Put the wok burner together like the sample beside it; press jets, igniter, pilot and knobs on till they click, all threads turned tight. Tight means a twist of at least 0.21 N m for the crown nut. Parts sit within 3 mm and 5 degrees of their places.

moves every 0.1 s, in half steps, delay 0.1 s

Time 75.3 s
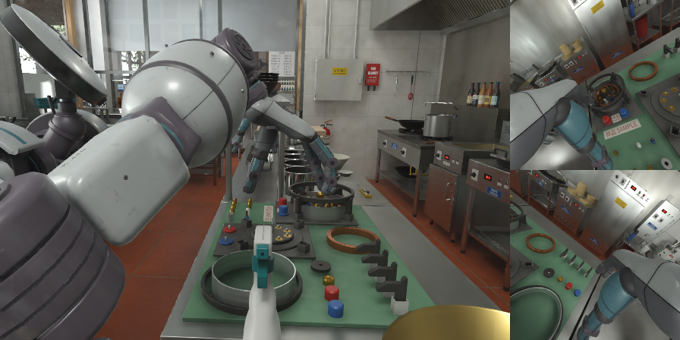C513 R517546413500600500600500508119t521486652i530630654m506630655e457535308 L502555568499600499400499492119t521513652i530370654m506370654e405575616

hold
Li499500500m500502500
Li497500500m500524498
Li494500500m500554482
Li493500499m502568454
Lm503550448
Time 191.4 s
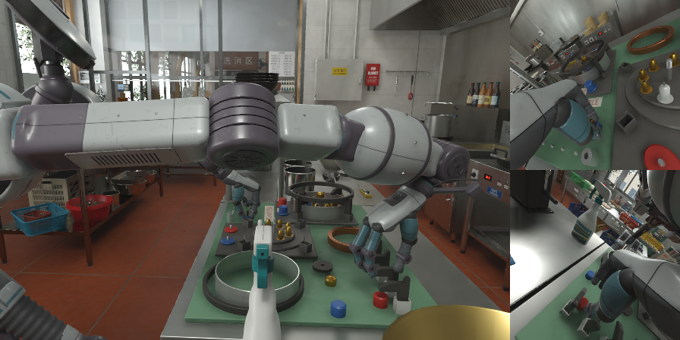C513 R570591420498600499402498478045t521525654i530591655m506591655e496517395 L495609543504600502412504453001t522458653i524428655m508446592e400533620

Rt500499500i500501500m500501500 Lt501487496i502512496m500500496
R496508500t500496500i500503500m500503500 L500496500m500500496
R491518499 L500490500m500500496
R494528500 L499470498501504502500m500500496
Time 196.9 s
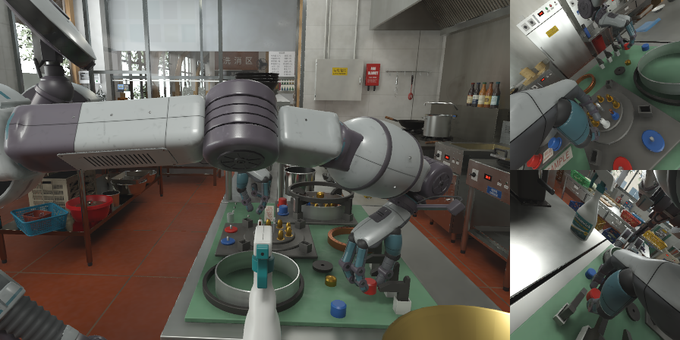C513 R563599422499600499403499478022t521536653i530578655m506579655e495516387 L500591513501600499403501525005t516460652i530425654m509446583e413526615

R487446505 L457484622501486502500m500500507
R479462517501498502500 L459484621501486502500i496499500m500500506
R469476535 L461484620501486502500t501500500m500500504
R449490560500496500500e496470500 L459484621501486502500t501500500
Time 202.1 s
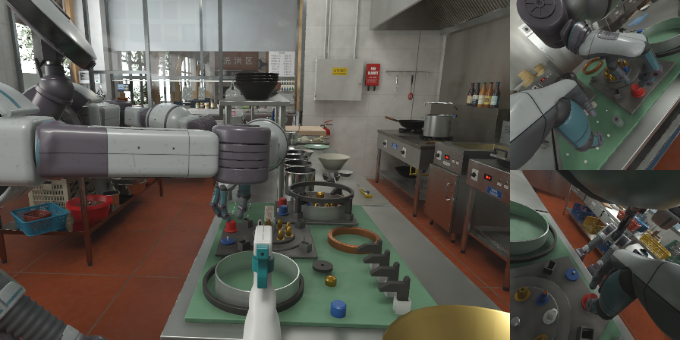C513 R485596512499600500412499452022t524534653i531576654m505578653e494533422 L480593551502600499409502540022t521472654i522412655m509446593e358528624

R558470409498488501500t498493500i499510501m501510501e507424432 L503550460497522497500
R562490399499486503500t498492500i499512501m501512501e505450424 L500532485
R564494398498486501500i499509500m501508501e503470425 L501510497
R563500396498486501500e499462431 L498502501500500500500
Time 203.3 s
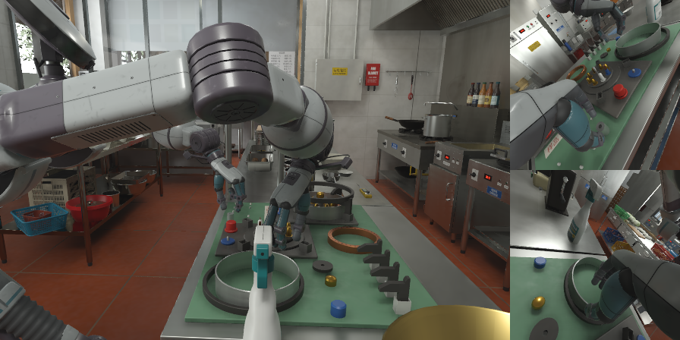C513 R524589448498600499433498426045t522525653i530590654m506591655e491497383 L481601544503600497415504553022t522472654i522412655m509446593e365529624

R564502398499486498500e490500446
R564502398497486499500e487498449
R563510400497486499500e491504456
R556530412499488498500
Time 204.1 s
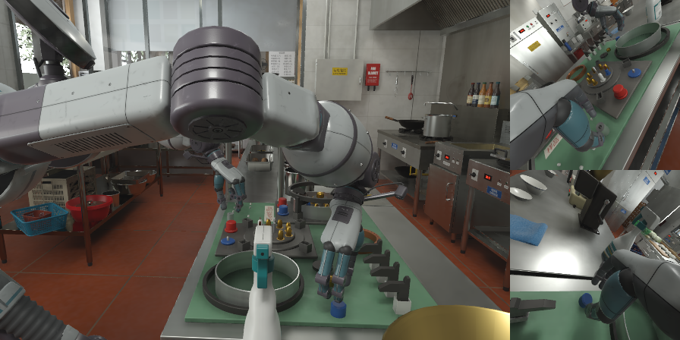C513 R546600412498600498446497416045t522525653i530590654m506591655e488501365 L481601543503600497415504553022t522472654i522412655m509446593e365529624

hold
hold
R500500500
R502504499t500503500i500499500m500498500
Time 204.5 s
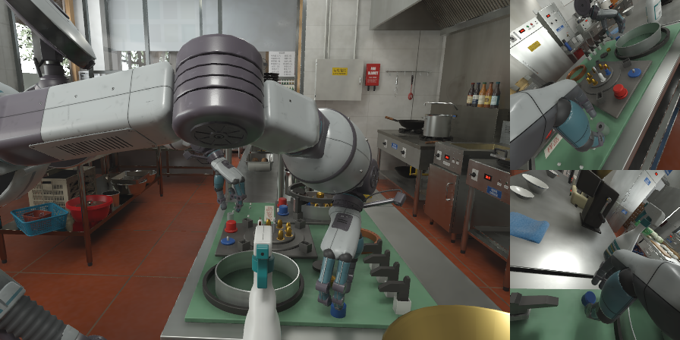C513 R546602412499600497447497415045t522525653i530590654m506591655e489504366 L481601544503600497415504553022t522472654i522412655m509446593e365529624

R502516499t500506500i500495500m500495500
R502530499501500497500m500495500
R502530499t500504500i500495500m500495500
R501522497t500504500i500495500m500495500
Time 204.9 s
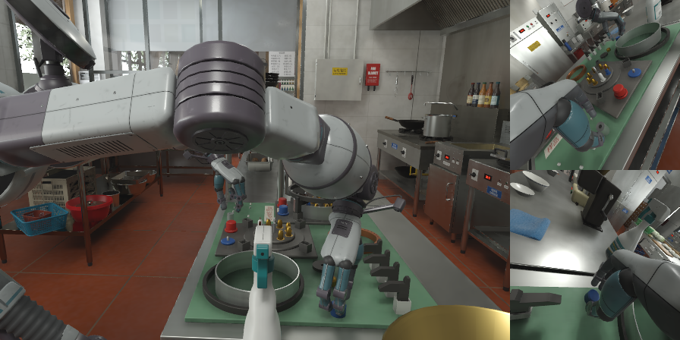C513 R546606412500600498447498415035t522530653i530586654m506586655e489506366 L481602544503600497415504553022t522472654i522412655m509446593e365529624

R500512500i500495500m500495500
Rt499504500i500495500m500495500
Rt499504500i500495500m500495500
Rt500499500i500495500m500494500
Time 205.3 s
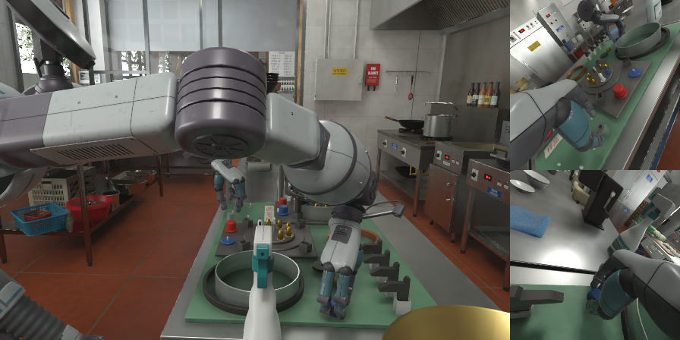C513 R546609412500600498447498415027t522534653i530581655m506581655e490507366 L481602544503600497415504553022t522472654i522412655m509446593e365529624

Rt500504499i500498499m500498499
Rt501514497i500493498m500496498
Rt502525493i500489496m500495497
R500498500t503526492i500486496m500492497
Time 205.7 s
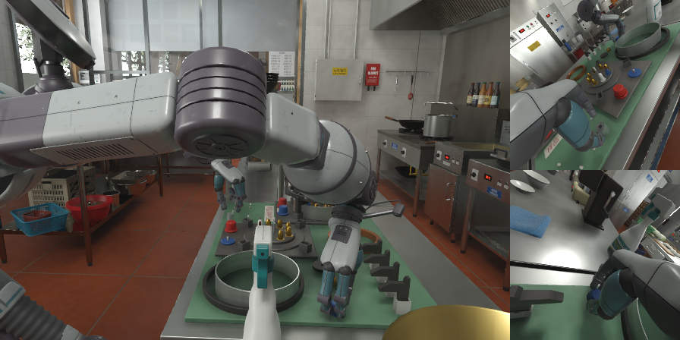C513 R546609412500600498447498415024t521535653i530578654m506579655e490507366 L481602544503600497415504553022t522472654i522412655m509446593e365529624

R500492500t502519494i499488496
R500472500t501517495m501492497e497476503
R498452501i499489497e492466497
R489440511t501518495i500488497
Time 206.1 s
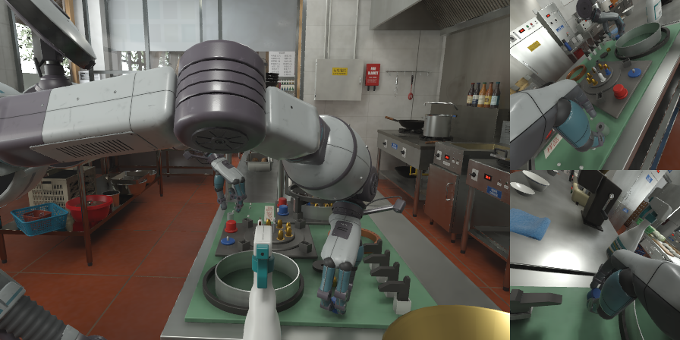C513 R546605412500600498447498415022t522536653i530578654m505579655e489505366 L481602544503600497415504553022t522472654i522412655m509446593e365529624

R477444527t501517495i500489497
R457460557
R435482583t501520494i499488496m500492497
R422494599t501519495e508486544
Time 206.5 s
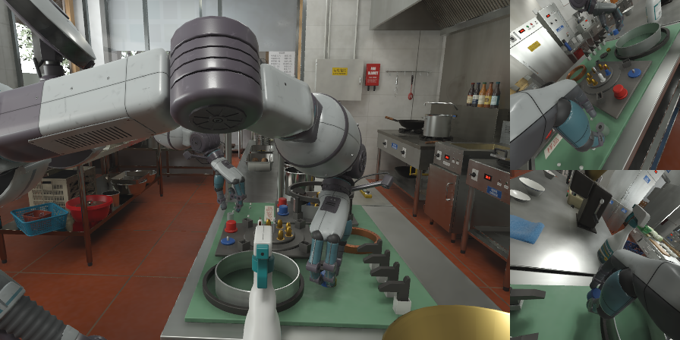C513 R539595421500600498447499415022t522536653i530578654m506579655e488499366 L481601543503600497415504553022t522472654i522412655m509446593e365529624

R419496603t502521494i499487496m500491497e509486553
R417498604t502524493i499485495m501490496e509492553
R417500604503500501500t502525492e510498556
R419500603e509500559
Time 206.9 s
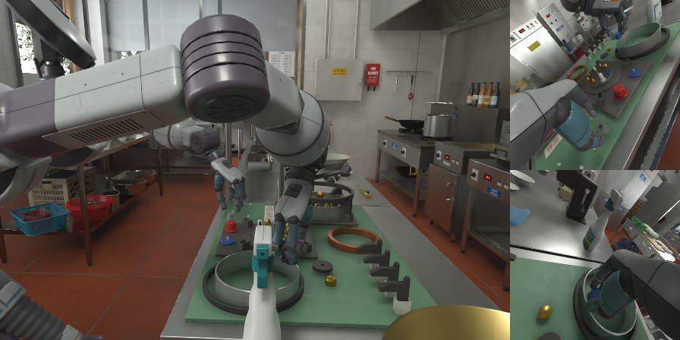C513 R522594443501600498447498415022t521536653i530578654m505579655e490496376 L481602544503600497415504553022t522472654i522412655m509446593e365529624

R419498603e509500568
R417500604503500501500e507498573
R418500605
R417498604
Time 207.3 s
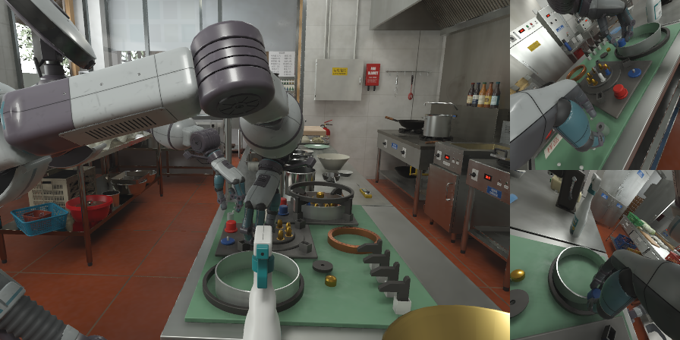C513 R505594464501600499447500415022t521536653i530578654m506579655e492495391 L481601544503600497415504553022t522472654i522412655m509446593e365528624

R419500603
R422504599e497506586
R428510593503502501500
R451526564
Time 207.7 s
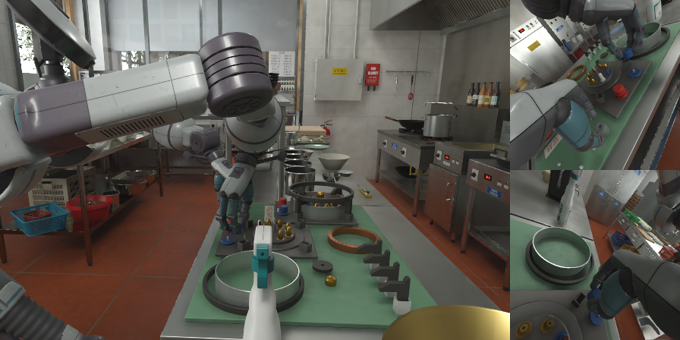C513 R488594486501600499447500415022t521536653i530578654m506579655e492496409 L481602544503600497415504553022t522472654i522412655m509446593e365529624

R475538530
R494530507
Rt501519495i500489496m501492497
Rt501517496i500490497
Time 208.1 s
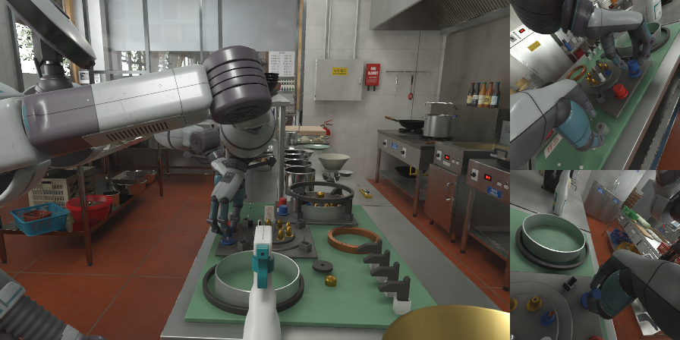C513 R483600492501600500446500416022t521536653i530578654m506579655e492501417 L481602544503600497415504553022t522472654i522412655m509446593e365529624

Rt501517495m500493497
hold
hold
R502508499t502526492i499485495m501490497
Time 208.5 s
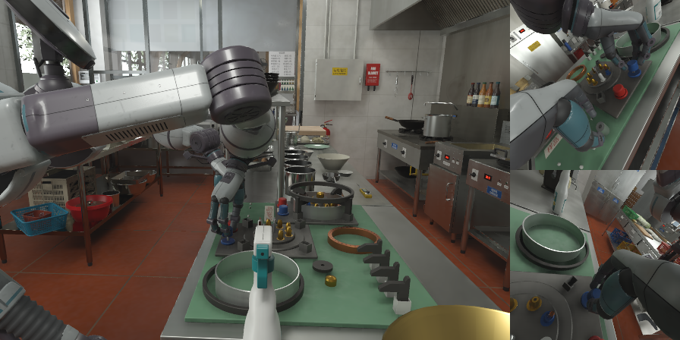C513 R483600492501600500446500416022t521536653i530578654m505579654e492501417 L481602544503600497415504553022t522472654i522412655m509446593e365529624

R504516498498500501500t503529490i499482494m501489496
R503518501t503530490m501488496
R501520502t503531489i499480493m501487495
R500526500t504535486i499478491m501486494
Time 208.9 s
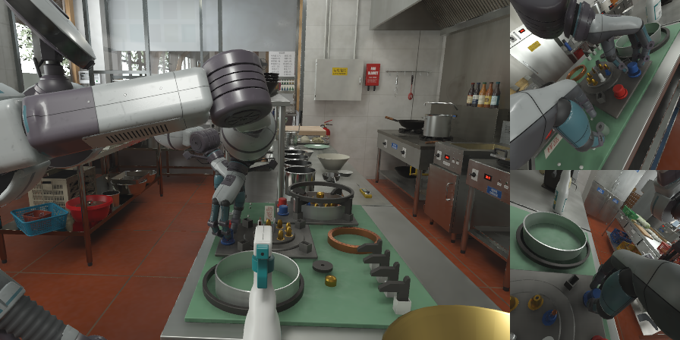C513 R483602492501600499446500416021t521536653i530577654m505579655e492502418 L481601544503600497415504553022t522472654i522412655m509446593e365529624

R499526498t503530490i499482494m501488496
R499530498t503532488i499481493m501488495
R500538500t504536486i499478492m501487495
Rt505540484i499476491m501486495
